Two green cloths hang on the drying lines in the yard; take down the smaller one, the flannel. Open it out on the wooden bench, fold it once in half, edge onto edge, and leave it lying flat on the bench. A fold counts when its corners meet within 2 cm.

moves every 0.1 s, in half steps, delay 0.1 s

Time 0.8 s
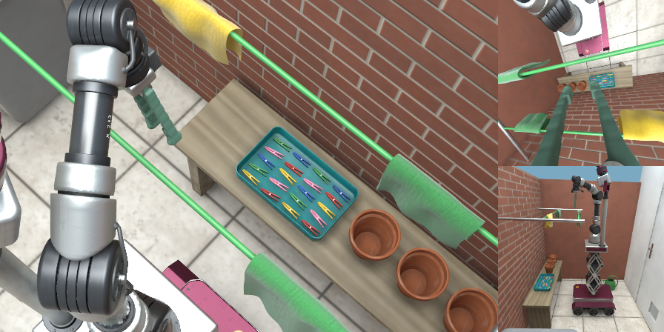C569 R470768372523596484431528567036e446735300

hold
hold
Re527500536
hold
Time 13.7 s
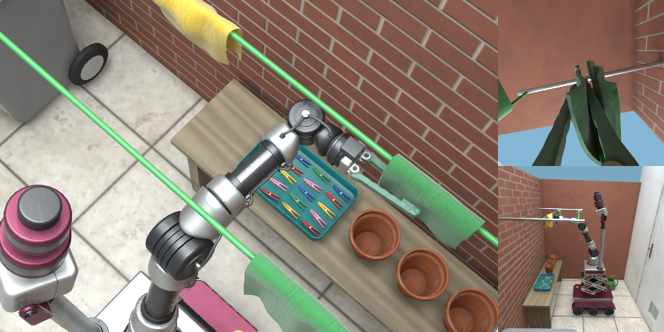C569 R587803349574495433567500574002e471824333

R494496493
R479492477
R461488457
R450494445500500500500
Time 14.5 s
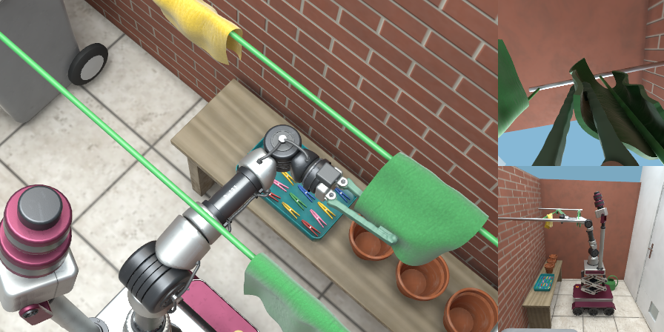C569 R574804334575493434566502575002e461818317

R447550448495500509500
R453564461494498511500
R459574474493496512500
R463582484491494514500
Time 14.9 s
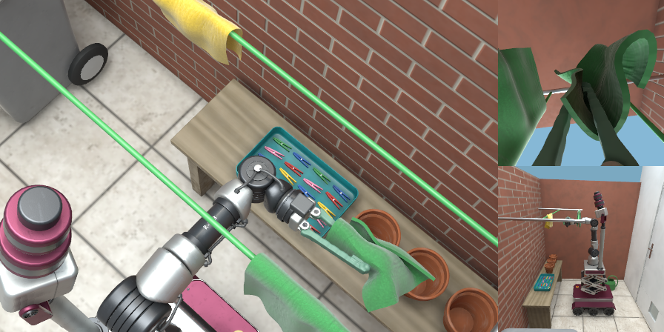C569 R563816325577494436564510576002e453815300

R471588498490492515500
R477592510492488516500
R481588516492488516500
R489554511
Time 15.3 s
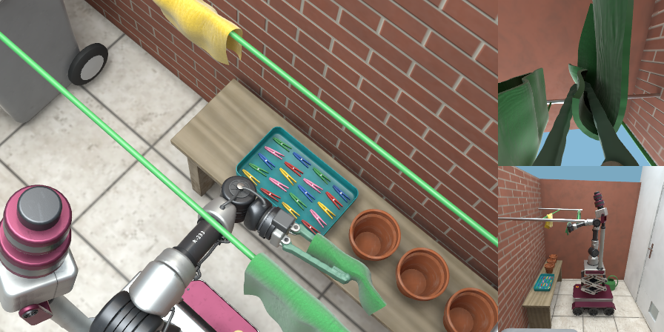C569 R557836325582498443556523580002e449816293

R495516502500498504500
hold
hold
R499498497
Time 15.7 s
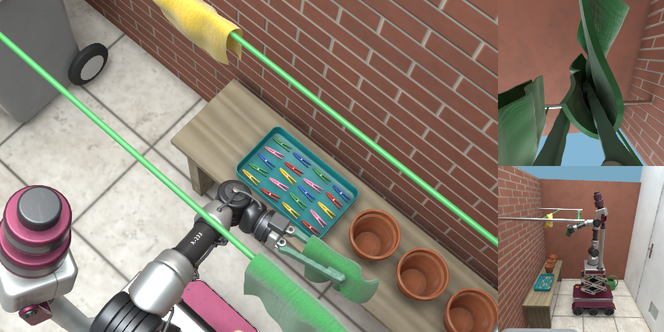C569 R556840326583500444554525580002e449816293

hold
R501498498
hold
hold
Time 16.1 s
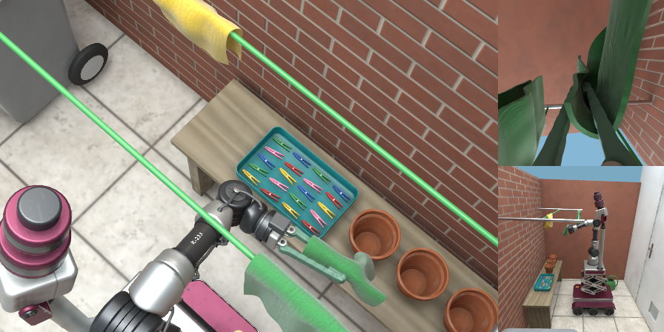C569 R557840326583500444554525580002e449816293

hold
hold
R499498497
hold
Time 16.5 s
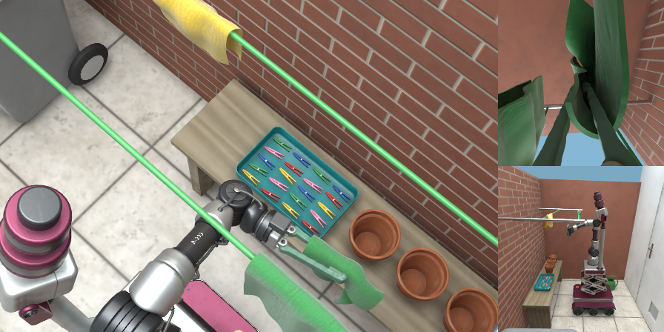C569 R557840326583500444554525580002e449816293

hold
hold
hold
hold
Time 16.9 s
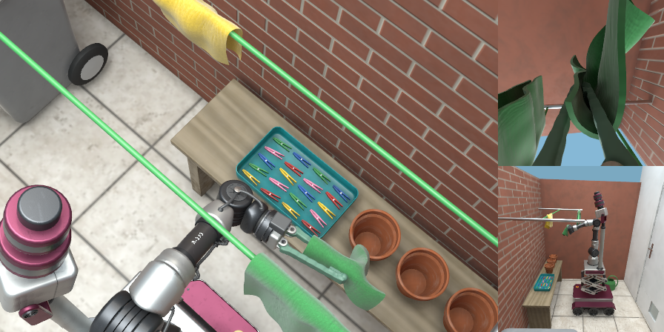C569 R557840326583500444554525580002e449816293

hold
hold
hold
hold
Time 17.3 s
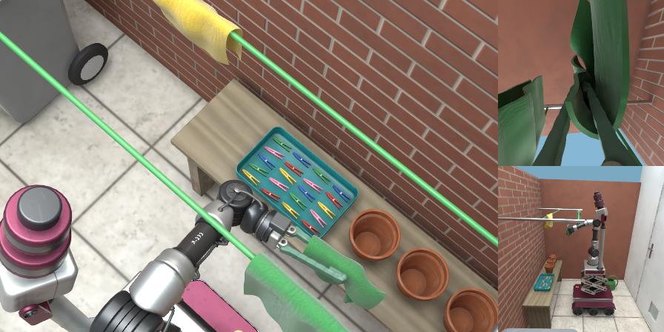C569 R557840326583500444554525580002e449816293

hold
hold
hold
hold
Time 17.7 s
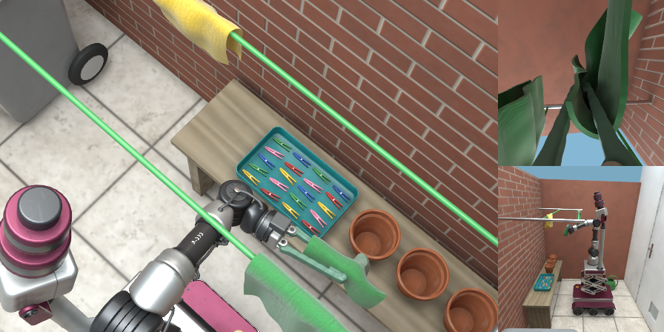C569 R557840326583500444554525580002e449816293

hold
hold
hold
hold
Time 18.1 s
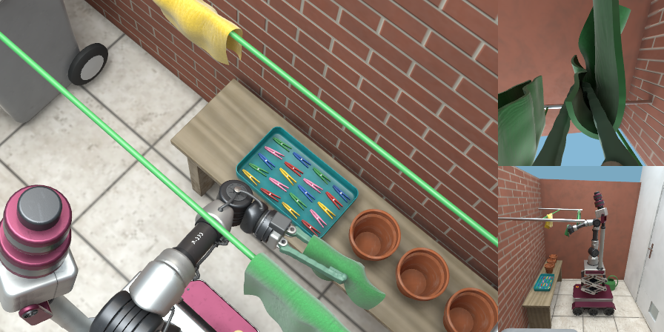C569 R557840326583500444554525580002e449816293

hold
hold
hold
hold
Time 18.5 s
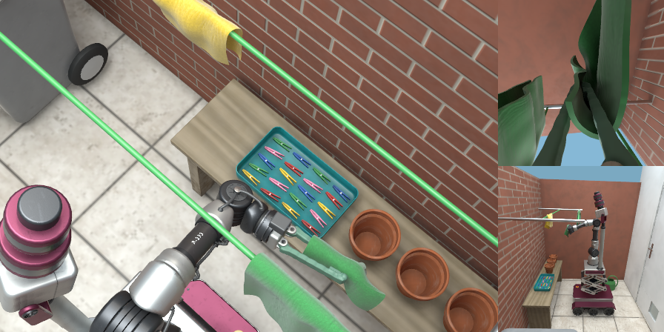C569 R557840326583500444554525580002e449816293

hold
hold
hold
hold
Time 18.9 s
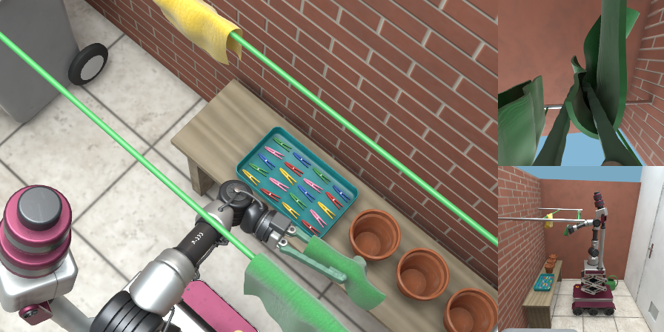C569 R557840326583500444554525580002e449816293

hold
hold
hold
hold
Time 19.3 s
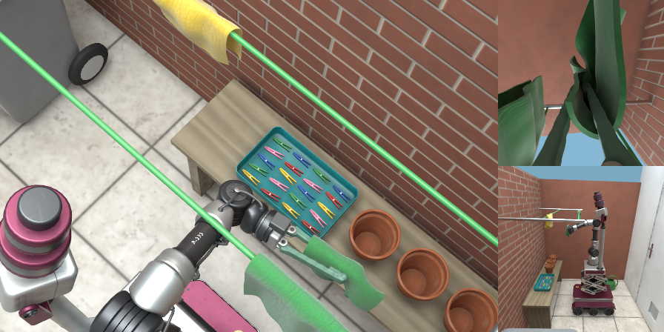C569 R557840326583500444554525580002e449816293

hold
hold
hold
hold
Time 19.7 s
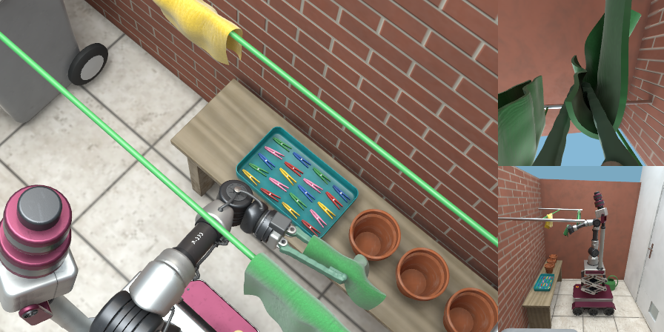C569 R557840326583500444554525580002e449816293

hold
hold
hold
hold
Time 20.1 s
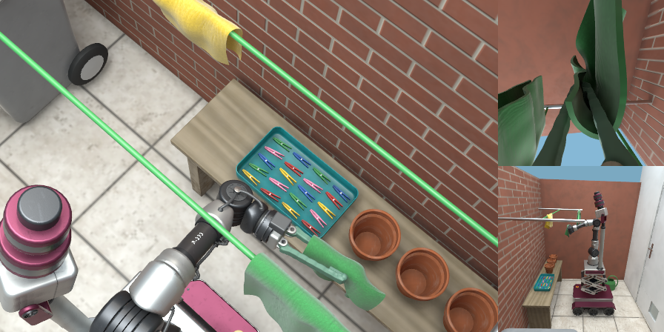C569 R557840326583500444554525580002e449816293

hold
hold
hold
hold
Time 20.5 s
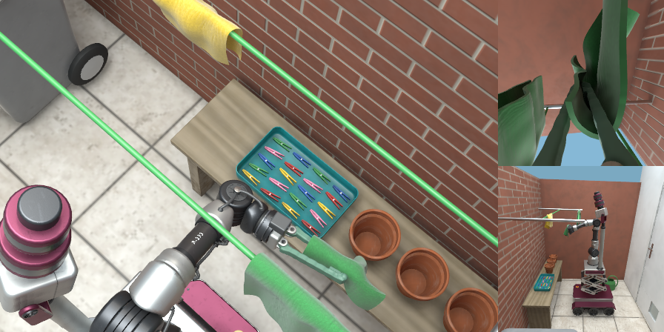C569 R557840326583500444554525580002e449816293

hold
hold
hold
hold
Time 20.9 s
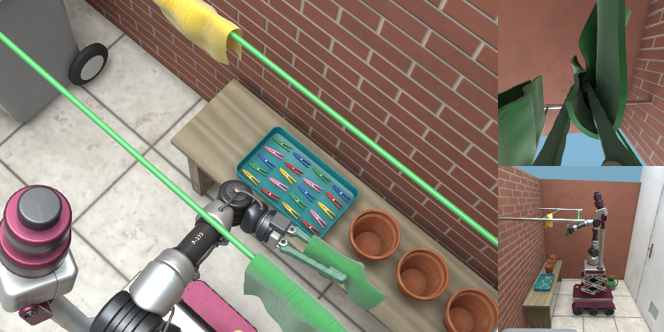C569 R557840326583500444554525580002e449816293

hold
hold
R486520537495492502500
R473544577492482503500
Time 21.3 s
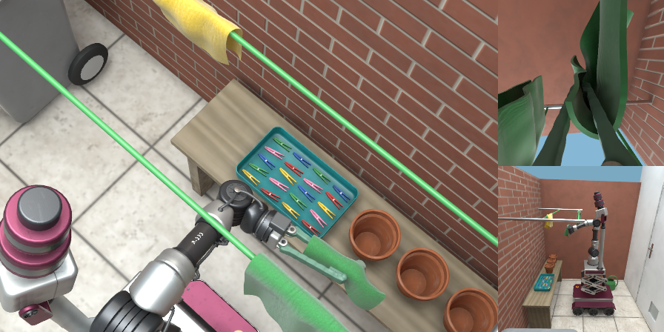C569 R556842329584500446552527581002e450815295

R468552595490478503500
R470552591492478503500
R472552592492478503500
R471552594490478503500
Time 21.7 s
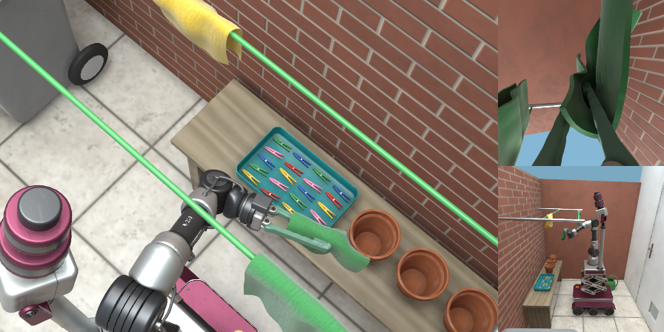C569 R551853347591498459539533586002e451815301

R470550591490478503500
R471550589492478505500
R470552591492478505500
R469552593492478503500
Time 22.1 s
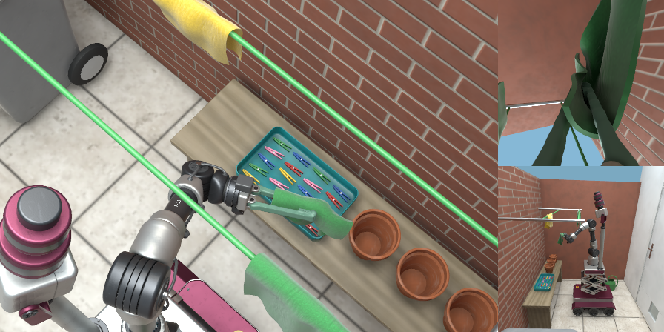C569 R545864368597498474524540589002e453816313

R469550589490478503500e504522591
R465552587490478503500
R457556584490476503500
R453558580489476500500
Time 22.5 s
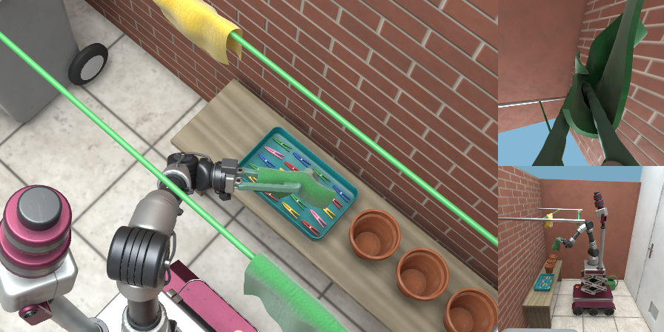C569 R536878391600499493507547588002e452820330

R449558573488476498500
R443562571485476499500
R439562567485474499500
R437560564486474497500
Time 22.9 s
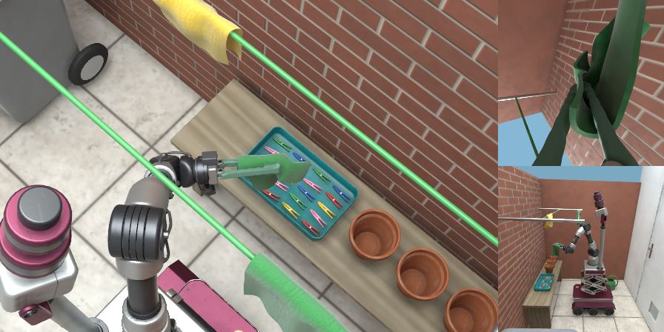C569 R526890405600498509494555583002e451824340

R439560565486476497500
R439564567486476497500
R437562566486476497500
R437562564486476497500
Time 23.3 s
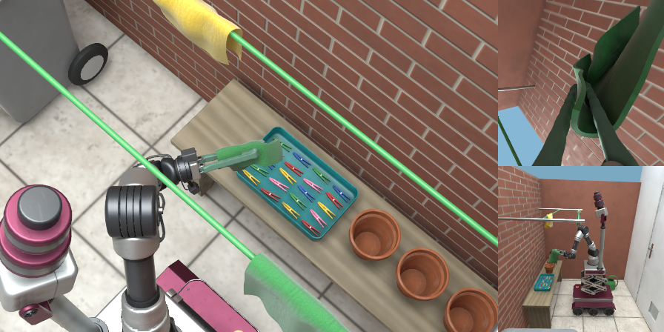C569 R513904420596497527481564575002e447831353

R439562565486474497500
R439564567486474497500
R441562565484476496500
R442562568485478494500
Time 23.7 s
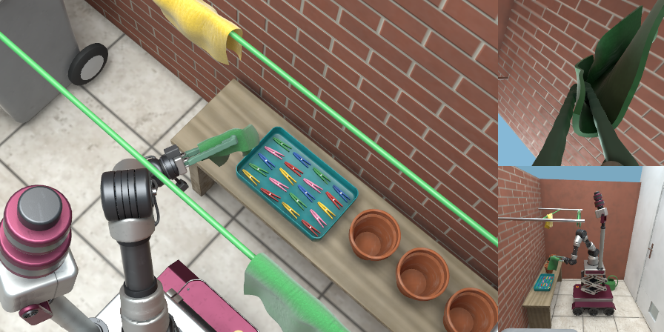C569 R500918435590498544471572563002e442840365

R445564571486478491500
R448564575487478489500
R453562574487480489500
R453564574487480489500
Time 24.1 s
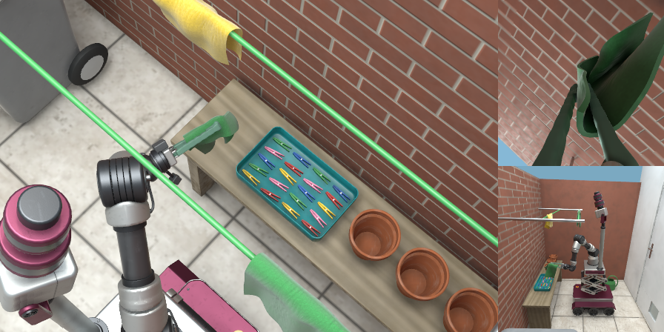C569 R489933451582497557468580551002e437852377

R455562575488480487500
R457562576486480486500
R454562577486480486500
R453562574488480487500
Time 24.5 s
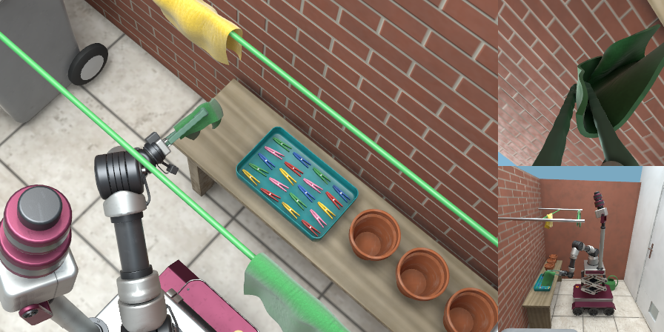C569 R479947468573496568470588538002e433868387

R455564575488480487500
R455562575486480486500
R454562577485480488500
R455562575487480489500
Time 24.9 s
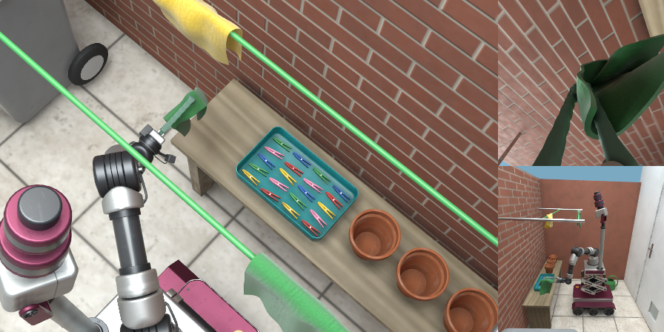C569 R468964487561496579475594524002e428888394

R455564575486480486500
R455564573487480484500
R459564564484480481500
R465568553481482476500
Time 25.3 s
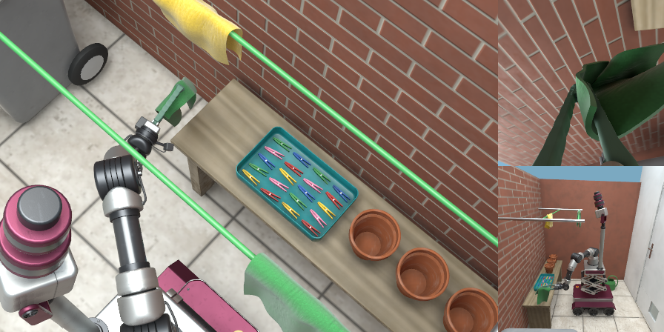C569 R459977501551498586483598513002e426901397

R475564533481488471500
R484558513480492469500
R492552503482494468500
R494550498483496466500
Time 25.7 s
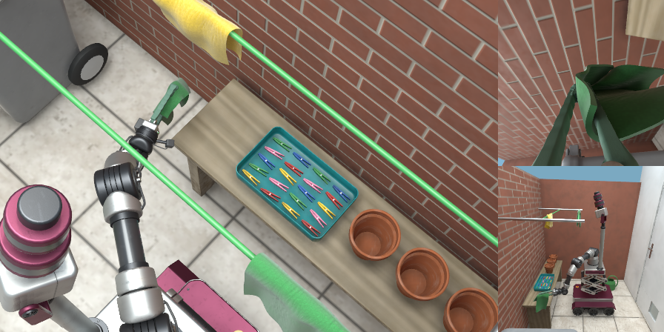C569 R455991507544501590504600497002e424916398

R493550495483498466500
R495548496482498468500
R497550497482498468500
R498550495480496467500
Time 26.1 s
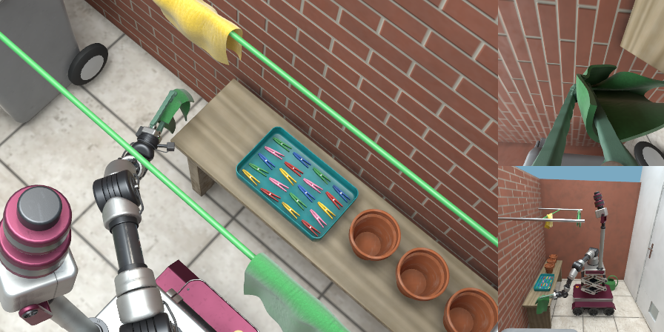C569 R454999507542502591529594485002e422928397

R499550491480496467500
R504546491482498468500
R509550486482498470500
R518548481479498471500
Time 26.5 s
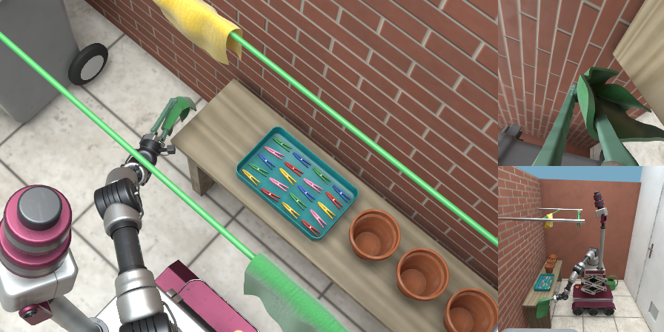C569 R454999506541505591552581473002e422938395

R533542474482500474500
R545534470486504482500
R554524469491506490500
R557514468495508496500
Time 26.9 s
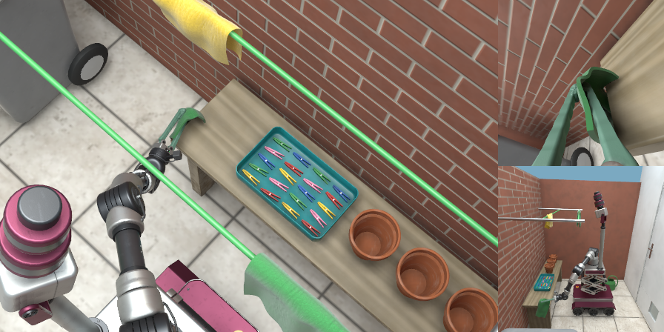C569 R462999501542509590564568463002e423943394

R559508469499508502500
R559506469500508504500
R556506470502508505500
R556504472502508505500
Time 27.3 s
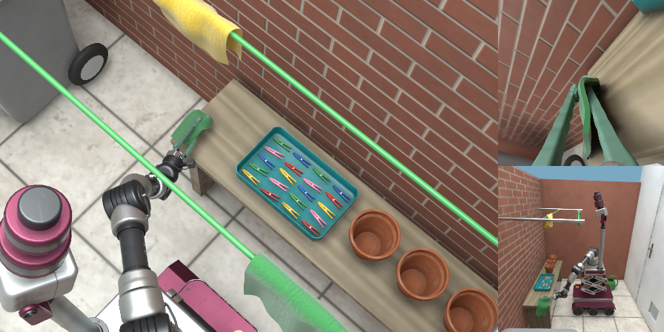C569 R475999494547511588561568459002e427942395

R557502473503508508500
R556502472503508508500
R556502470503508508500
R558502471503508508500
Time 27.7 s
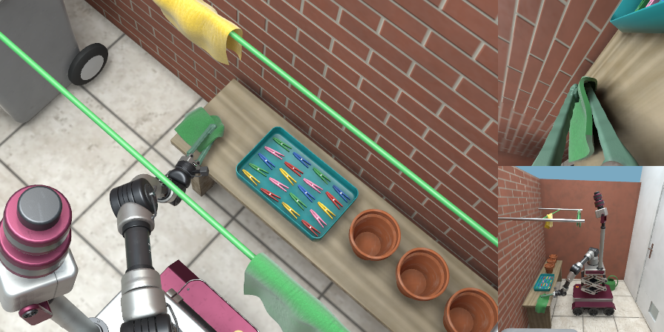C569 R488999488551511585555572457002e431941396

R555502474504508506500
R556502472504508506500
R556502472503508508500
R555502474503506508500
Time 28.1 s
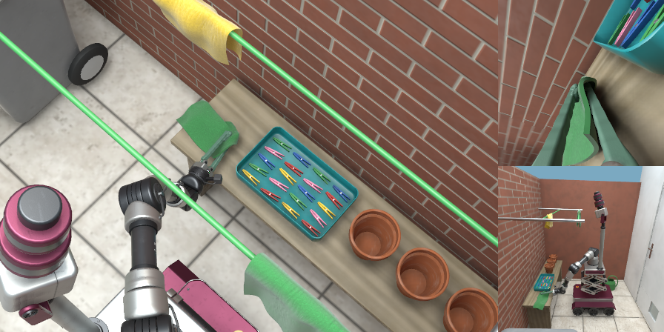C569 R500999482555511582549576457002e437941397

R532500482502504505500
hold
hold
hold
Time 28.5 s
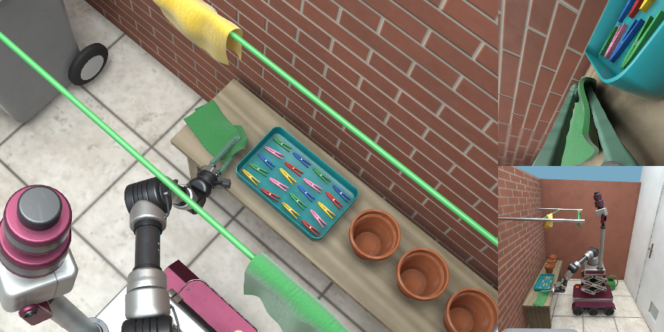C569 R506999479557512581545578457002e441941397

hold
hold
R495476502492498486500
R492454505484496475500
R488444508480496469500
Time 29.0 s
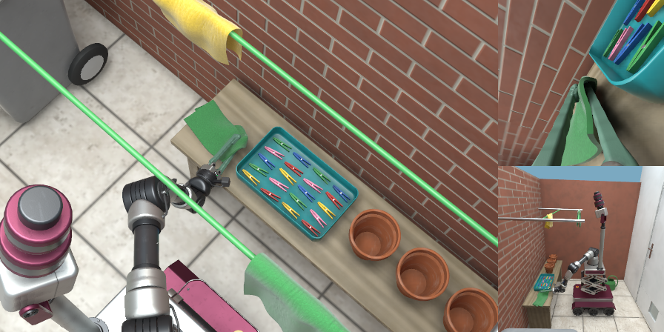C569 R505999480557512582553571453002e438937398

R488444508480498469500
R486442508482498470500
R482438508483496470500
R472432513490494481500
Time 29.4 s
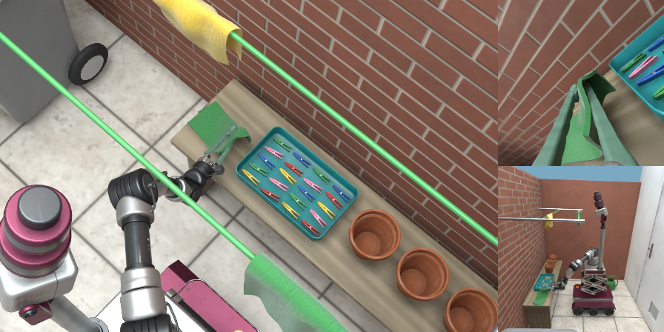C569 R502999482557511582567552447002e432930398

R461428517500492494500
R454426519506492500500
R452426520511492506500
R448428523511492511500
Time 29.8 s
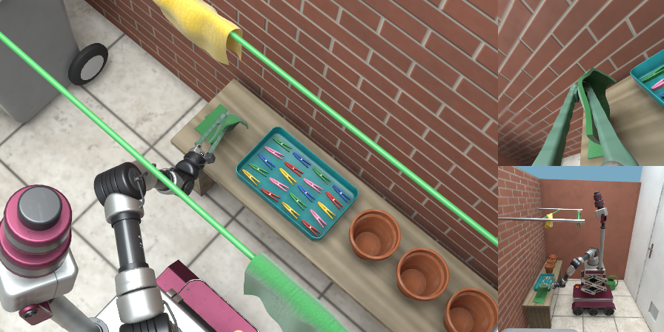C569 R494998487552509585572549451002e425918398

R448432525512490513500
R437442530514490518500
R432452534519490524500
R431466536520490527500
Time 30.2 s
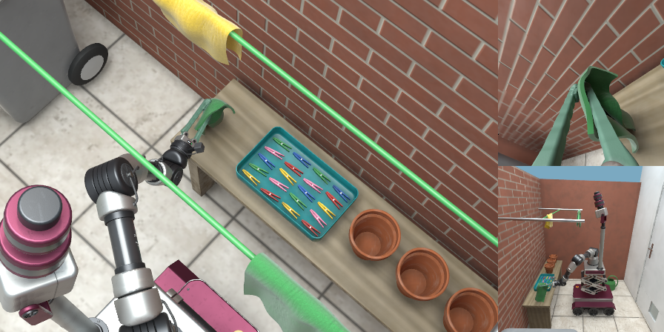C569 R481985493546506589568562461002e422906396

R432474538518490530500
R431478540518490530500
R432480538518490530500
R429480540518490532500
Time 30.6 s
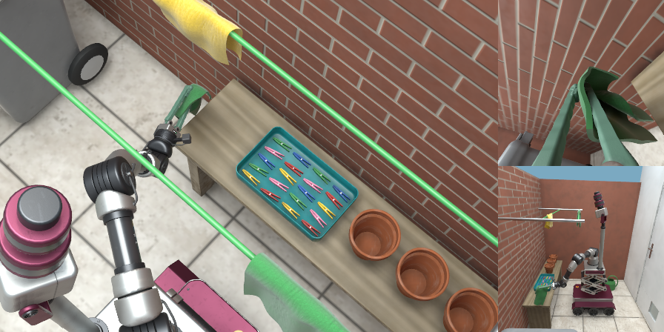C569 R466980502539502592554581475002e421903396

R435480535515492529500
R458486521511494517500
hold
hold
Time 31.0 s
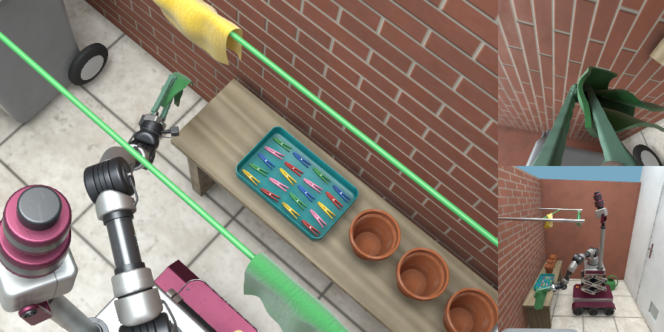C569 R455977509535500594540590486002e421904396

hold
hold
hold
hold
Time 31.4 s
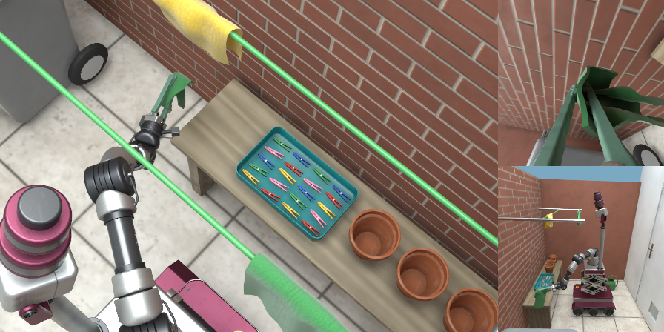C569 R456977508534500594540590486002e421904396

hold
hold
hold
hold
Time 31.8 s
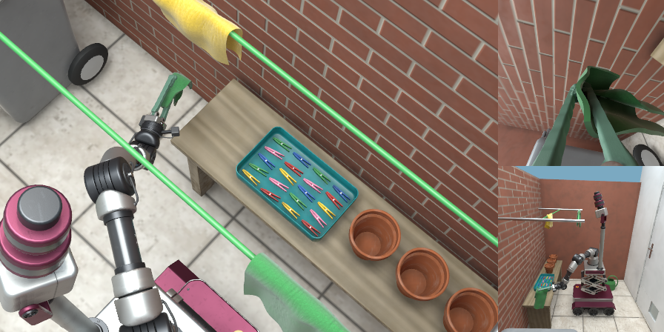C569 R456977508534500594540590486002e421904396

hold
hold
hold
hold
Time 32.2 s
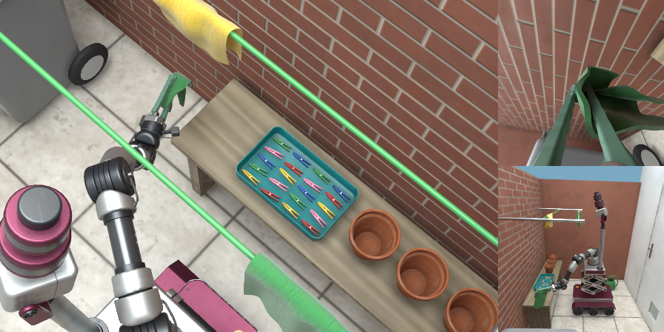C569 R456977508534500594540590486002e421904396

hold
hold
hold
hold
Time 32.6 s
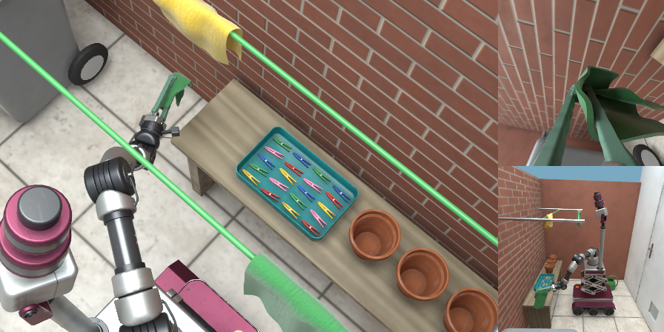C569 R456977508534500594540590486002e421904396

hold
hold
hold
hold
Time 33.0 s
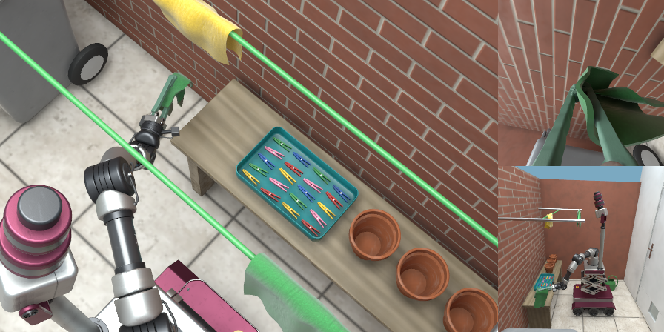C569 R456977508534500594540590486002e421904396

hold
hold
hold
hold
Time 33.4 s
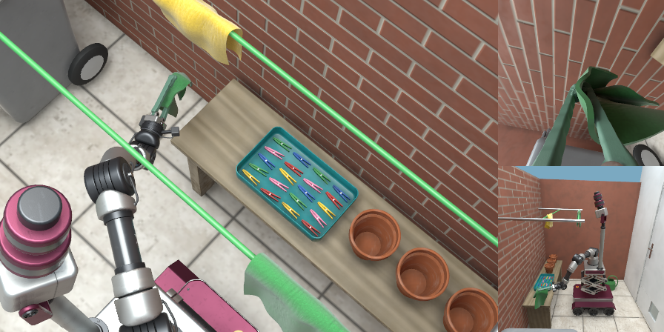C569 R456977508534500594540590486002e421904396

hold
hold
hold
hold
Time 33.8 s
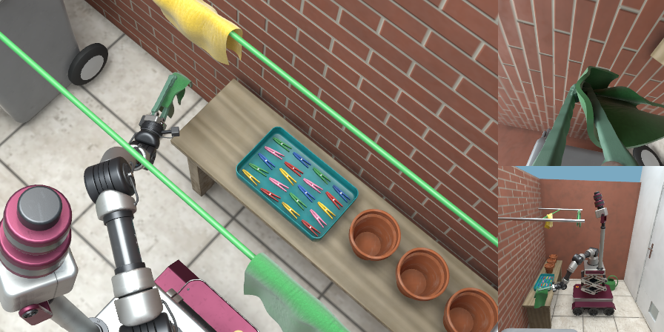C569 R456977508534500594540590486002e421904396

hold
hold
hold
hold
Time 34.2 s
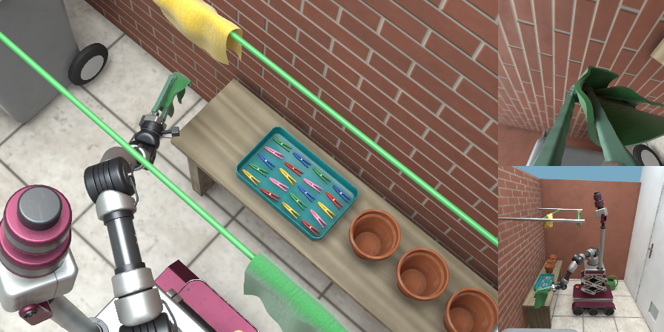C569 R456977508534500594540590486002e421904396

hold
hold
hold
hold
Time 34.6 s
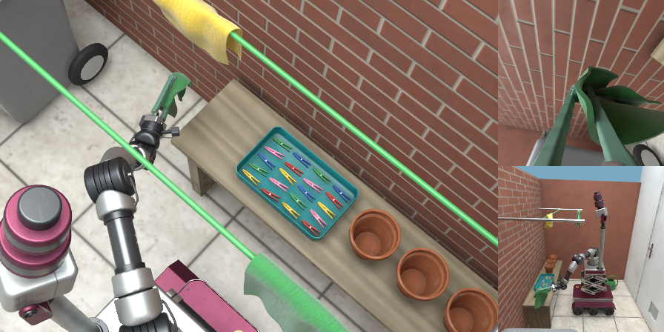C569 R456977508534500594540590486002e421904396

hold
hold
hold
hold
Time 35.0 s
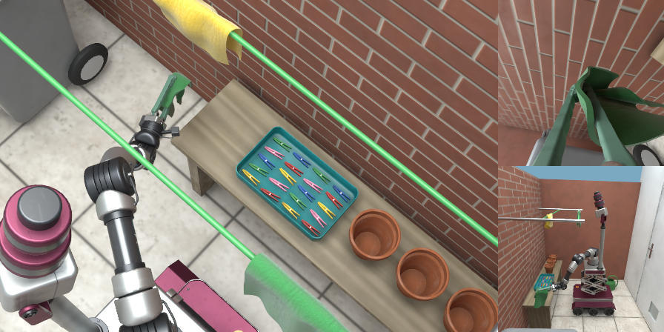C569 R456977508534500594540590486002e421904396

hold
hold
hold
hold
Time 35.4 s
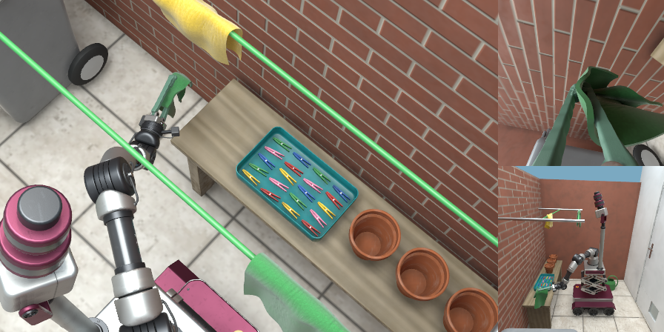C569 R456977508534500594540590486002e421904396

hold
hold
hold
hold
